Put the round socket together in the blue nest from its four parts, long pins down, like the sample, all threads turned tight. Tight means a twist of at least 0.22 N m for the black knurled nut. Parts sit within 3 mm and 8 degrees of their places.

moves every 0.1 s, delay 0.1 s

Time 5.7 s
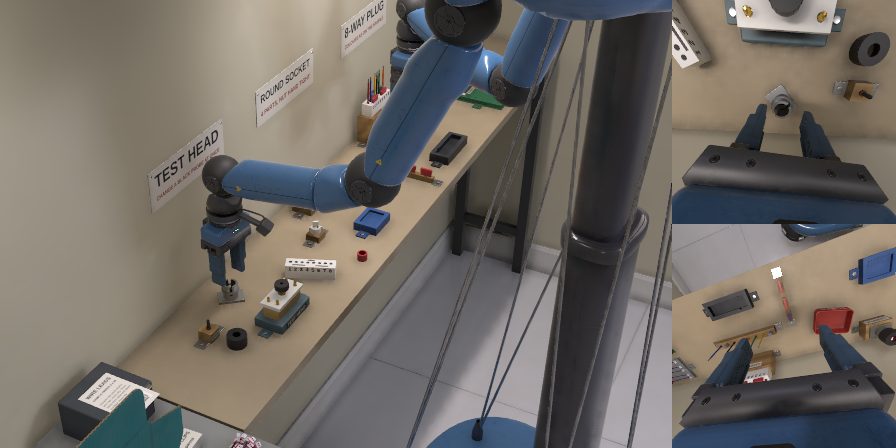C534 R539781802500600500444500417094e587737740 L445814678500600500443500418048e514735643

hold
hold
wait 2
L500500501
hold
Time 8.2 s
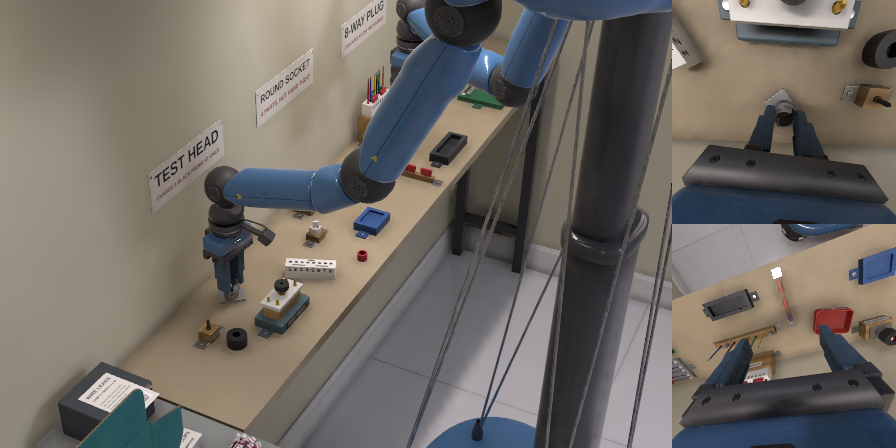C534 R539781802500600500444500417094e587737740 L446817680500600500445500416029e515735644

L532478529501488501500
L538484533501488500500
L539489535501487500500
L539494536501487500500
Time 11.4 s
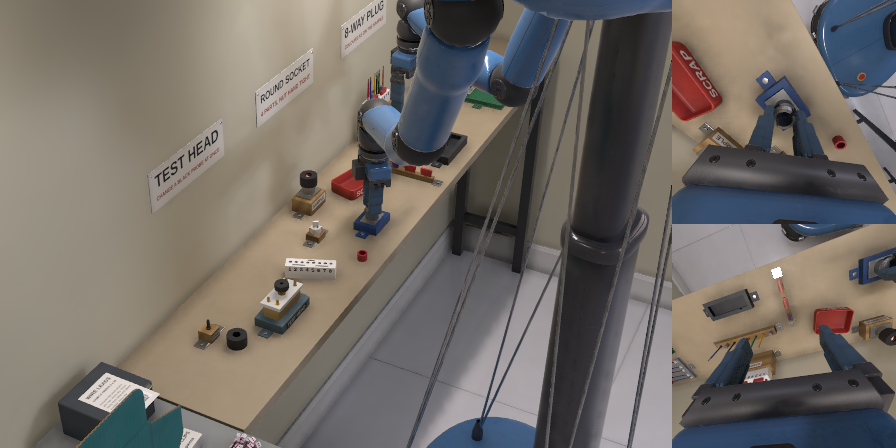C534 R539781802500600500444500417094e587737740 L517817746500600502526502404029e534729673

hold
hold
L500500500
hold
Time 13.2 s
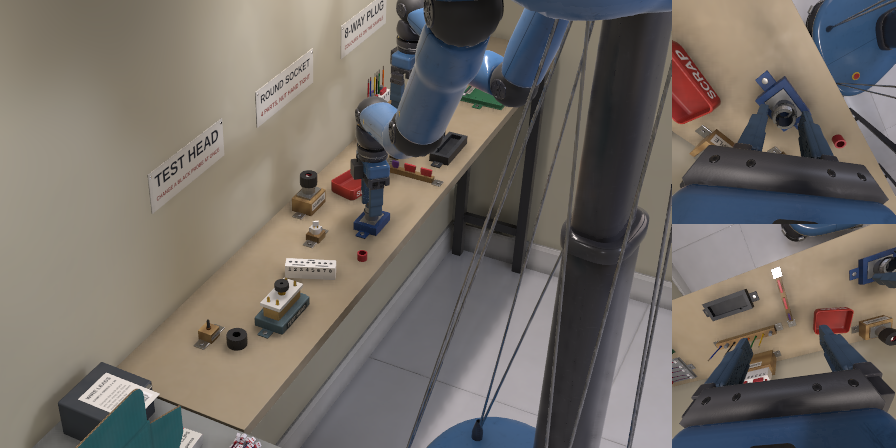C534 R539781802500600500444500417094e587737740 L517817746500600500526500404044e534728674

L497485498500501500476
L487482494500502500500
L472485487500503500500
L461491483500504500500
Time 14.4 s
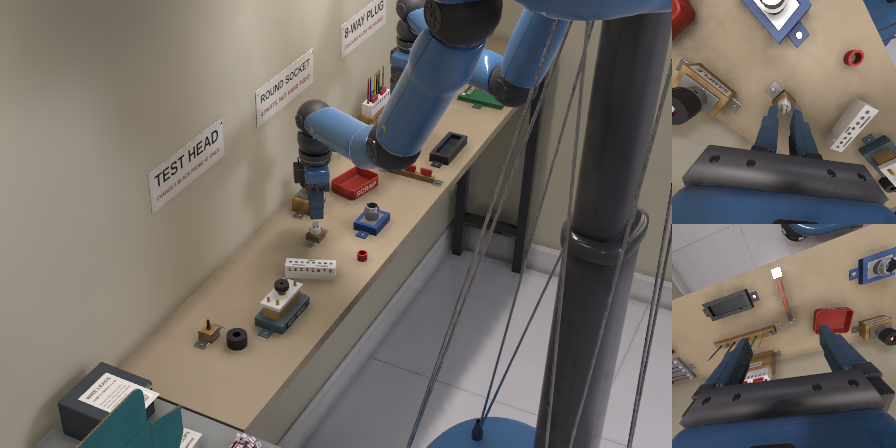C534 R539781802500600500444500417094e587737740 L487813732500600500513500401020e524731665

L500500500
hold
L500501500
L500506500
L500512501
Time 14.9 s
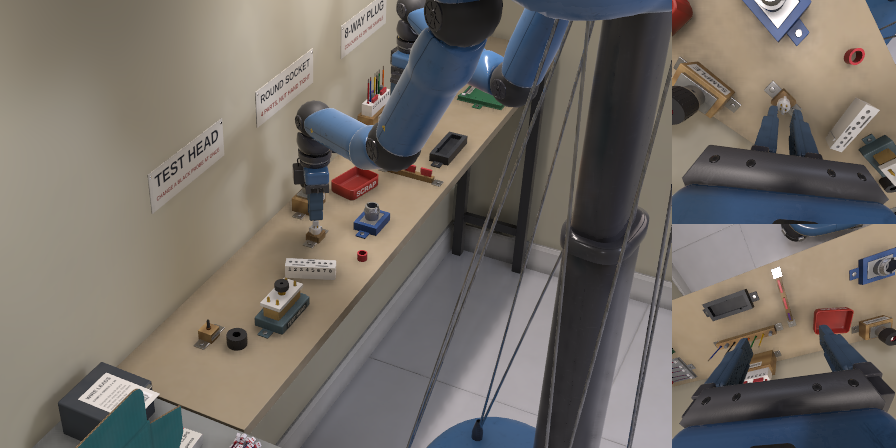C534 R539781802500600500444500417094e587737740 L487813732500600500514500401020e523730666

L500512500
L500509500
L500505500
hold
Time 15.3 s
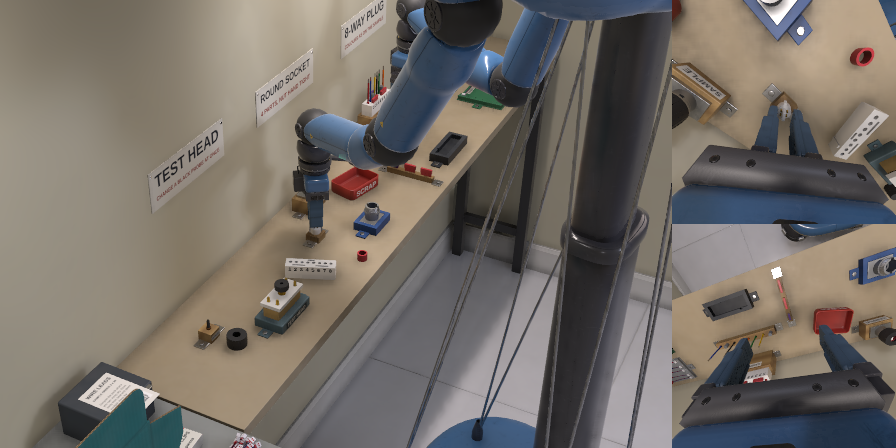C534 R539781802500600500444500417094e587737740 L486818732500600500514500401020e522729668

hold
L501499500500500500480
hold
L500500500
hold
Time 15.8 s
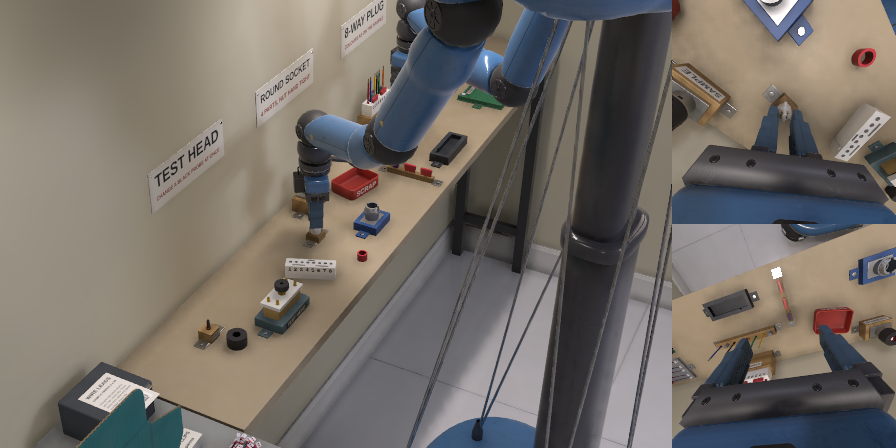C534 R539781802500600500444500417094e587737740 L487818732500600500514500401016e522729668

hold
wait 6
L500500499
hold
hold
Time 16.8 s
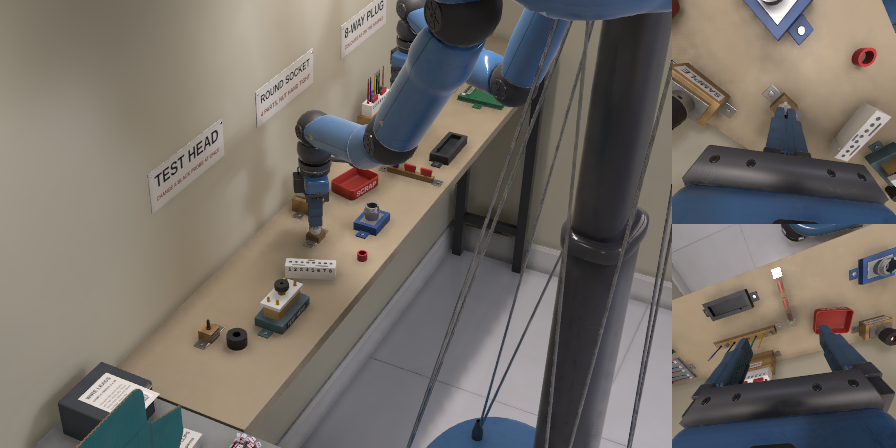C534 R539781802500600500444500417094e587737740 L487818732500600500513500401003e522729668

L500497500
L500486500500502500500
L502473500500505500500
L506462502500510500500
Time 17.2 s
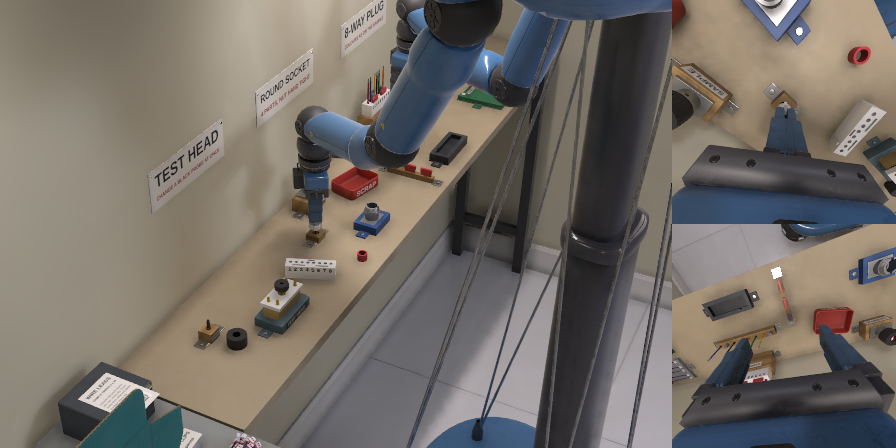C534 R539781802500600500444500417094e587737740 L487812732500600500510500401003e524731665

L513458505500516500500
L527468511499519500500
L540482517499519500500
L546494520500519499500
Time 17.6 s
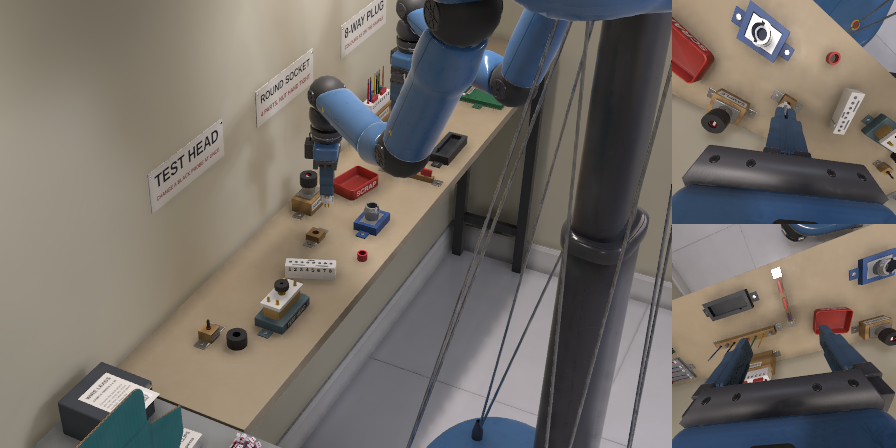C534 R539781801500600500444500417094e587737740 L498799737500600500484500401003e529732664

L546502520500519499500
L541511518500518499500
L534518515500516499500
L520520509500511500500
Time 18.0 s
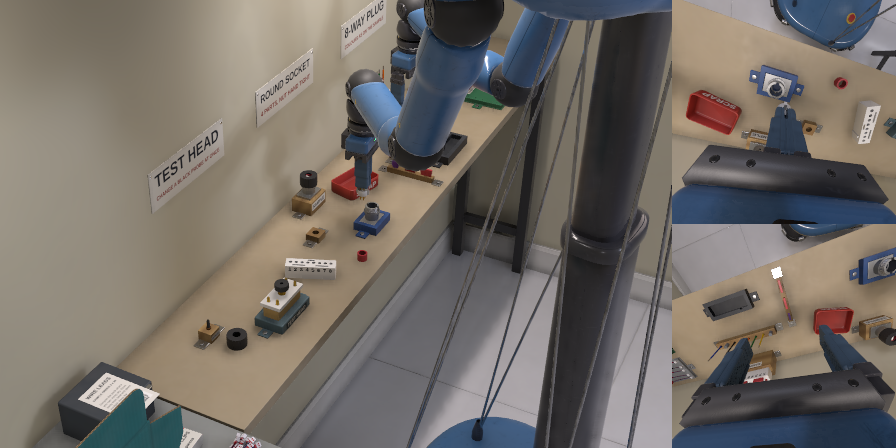C534 R539781802500600500444500417094e587737740 L516803745500600499458499409003e534731669

L507518503501505500500
L501510500
L500503499
L500500499500500500500
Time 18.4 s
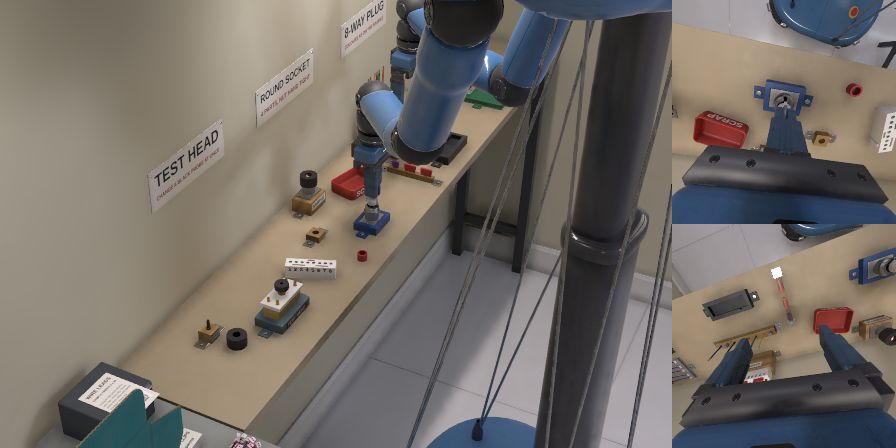C534 R539781802500600500444500417094e587737740 L517808746501600500454500411003e535730670

hold
L500500500
L500501500
L500502500
L500504500500499500500
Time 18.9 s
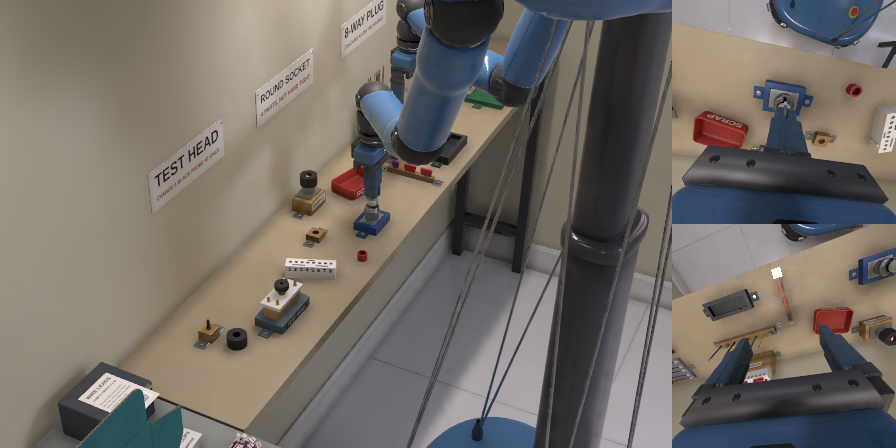C534 R539781802500600500444500417094e587737740 L517809746500600500454500411003e535730670

L500505500
L500505500
L500505500
L500505500
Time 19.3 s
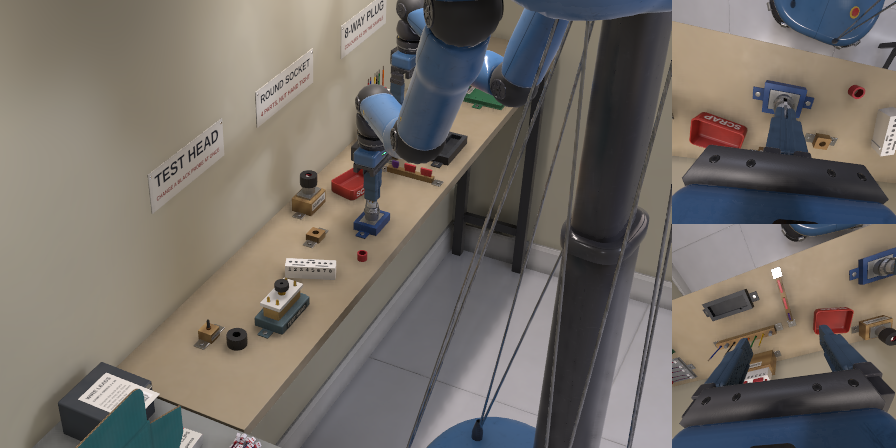C534 R539781802500600500444500417094e587737740 L517811746501600500455500411003e535730671

L500505500
L500505499
L500505500
L500506500
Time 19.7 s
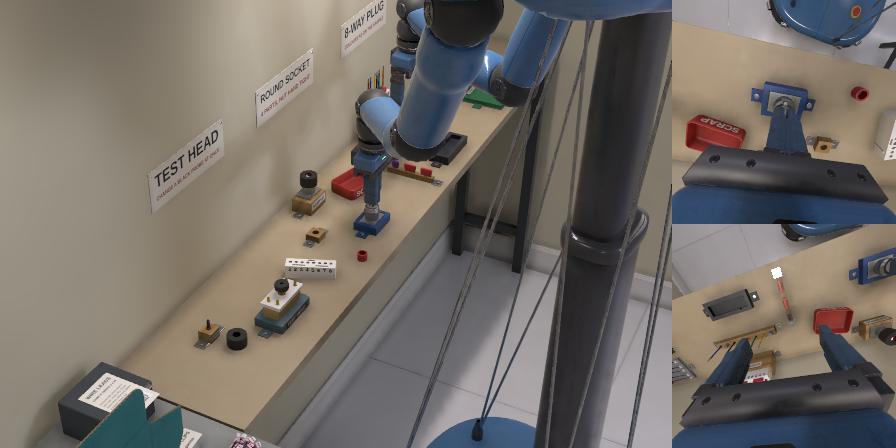C534 R539781802500600500444500417094e587737740 L517813746501600500455500411003e534729672

L500505499
L500503499
hold
hold
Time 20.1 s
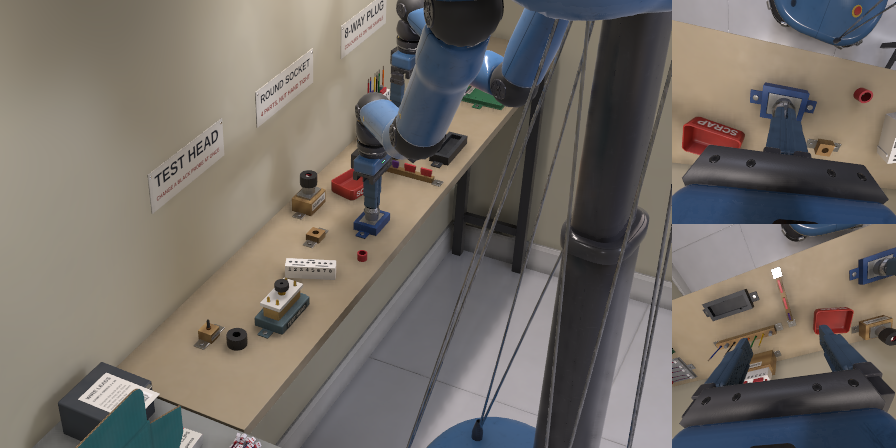C534 R539781802500600500444500417094e587737740 L517815746500600500455500411003e534729673

L500501499500500500515
hold
hold
hold
hold
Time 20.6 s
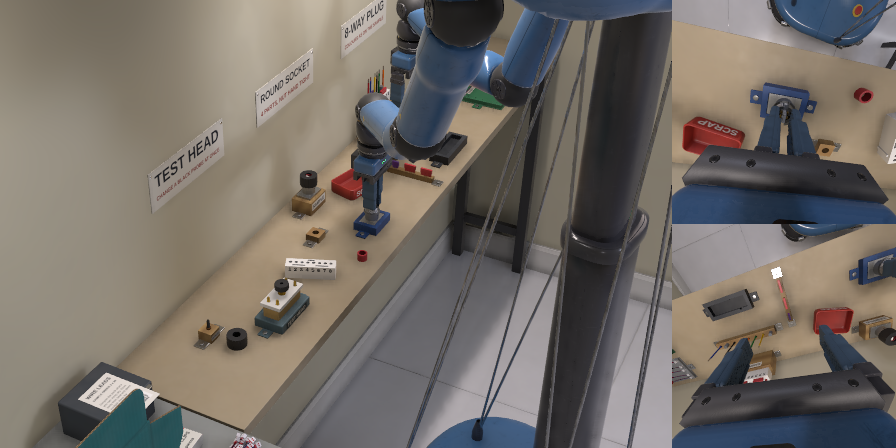C534 R539781802500600500444500417094e587737740 L517815746500600500455500411017e534729672

hold
L500497498
L499490495
L497487487500500500520
L495490470
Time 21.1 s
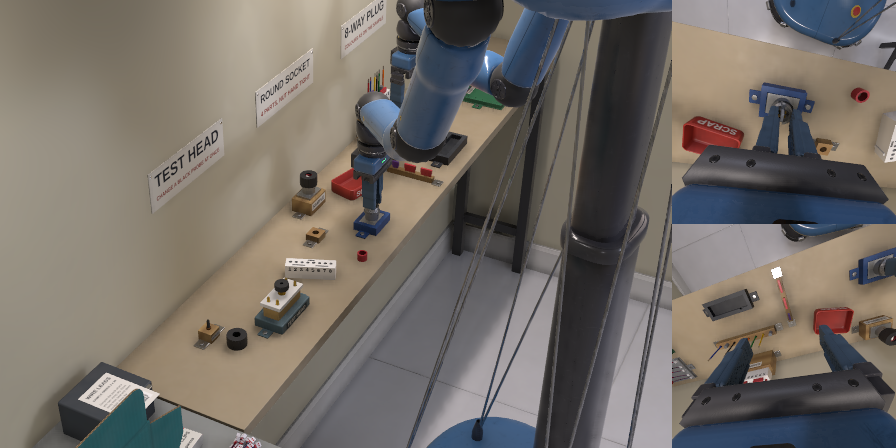C534 R539781802500600500444500417094e587737740 L517813745500600500455500411018e535730671

L493495456
L491499450
L491505451500501501500
L492515456
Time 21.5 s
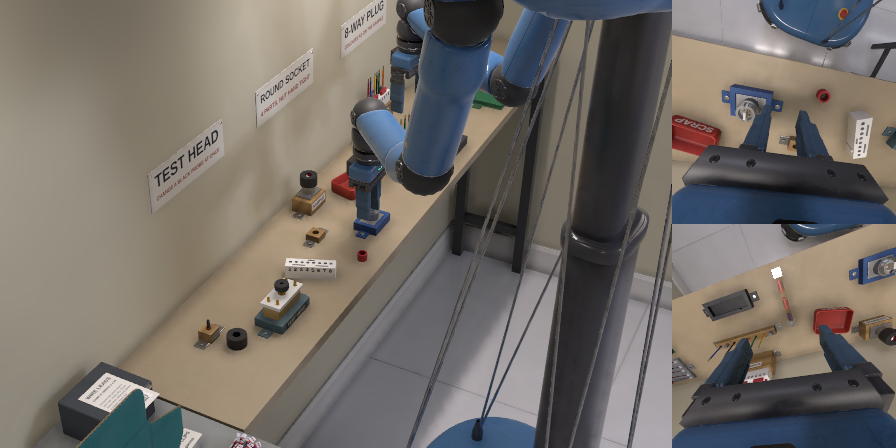C534 R539781802500600500444500417094e587737740 L514811725500600500455500411038e538739648

L494521466
L497521482
L499516494
L500508498
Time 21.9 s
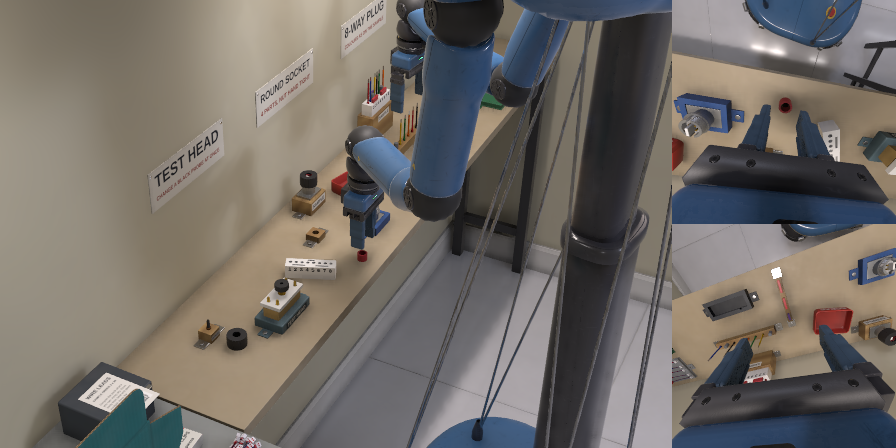C534 R539781802500600500444500417094e587737740 L512819713500600500454500411038e540741641

hold
hold
L500505500
L500512500
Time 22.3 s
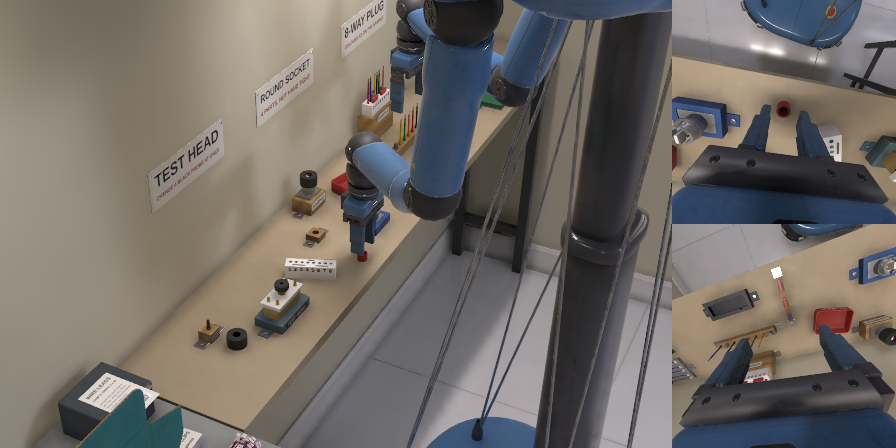C534 R539781802500600500444500417094e587737740 L512820713500600500454500411038e540741641

L500513500
L500510501
L499505501
L500501500
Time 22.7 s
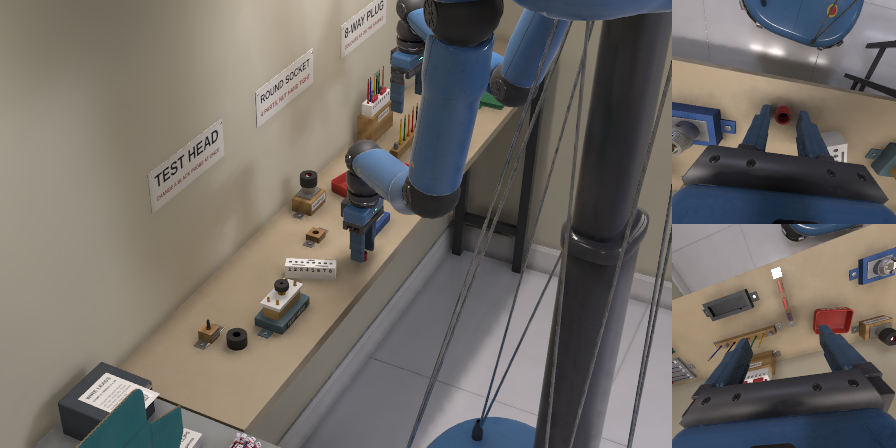C534 R539781802500600500444500417094e587737740 L512825713500600500454500411038e539740643

hold
L500499499500500500462
hold
L500500500
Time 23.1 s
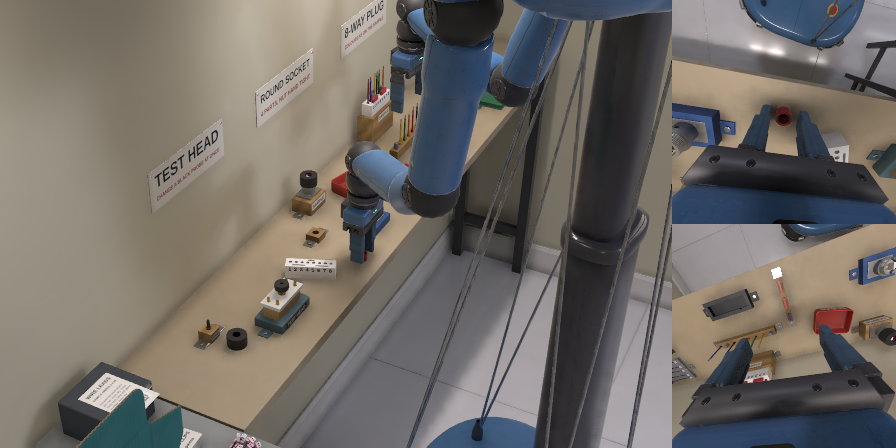C534 R539781802500600500444500417094e587737740 L512825713500600500454500411038e539740643

hold
hold
hold
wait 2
L500485501
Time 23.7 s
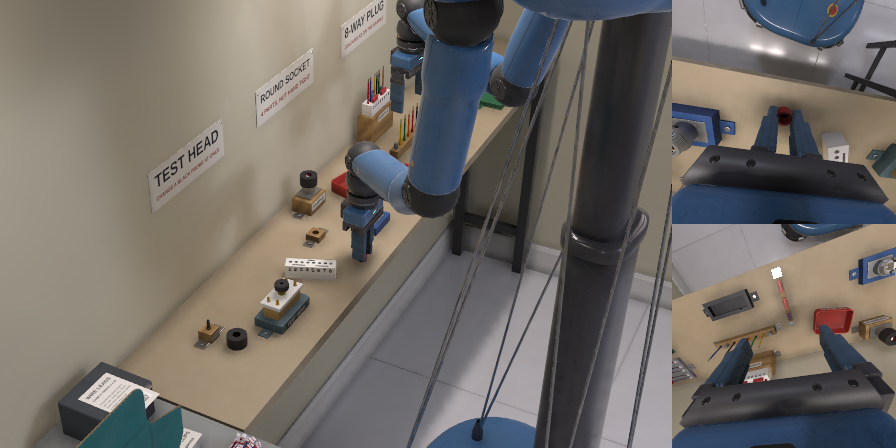C534 R539781802500600500444500417094e587737740 L512826713500600500454500411020e539740643

L501470505
L503462514
L505461524
L507471538
